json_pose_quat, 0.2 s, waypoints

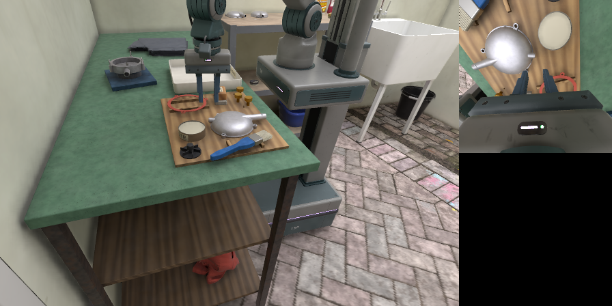R 462 285 903, 0 0 -100, 99 -16 0, 31. Base. Camera 577 917 1195, -22 -77 -60, -97 25 3
{"arm": {"position": [0.462, 0.285, 0.903], "rotation": [0.001, 0.761, 0.649, 0.000], "gripper": 0.031}, "base": [0.000, 0.000, 0.000]}

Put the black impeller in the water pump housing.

{"arm": {"position": [0.492, 0.344, 0.897], "rotation": [0.002, 0.761, 0.648, 0.002]}}
